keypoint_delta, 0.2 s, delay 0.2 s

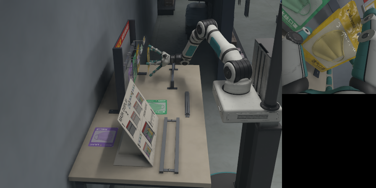R 15 892 2133, -99 1 12, 12 0 99, 138, tips 0 -79 146, 110 -35 132, 44 62 146, -44 61 147, -110 -36 132. Base. Camera 1057, -2 48 88, 100 5 0

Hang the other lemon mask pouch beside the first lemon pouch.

R479499502501500505500499496t500501500i499500501m500498500r500500500l498499499
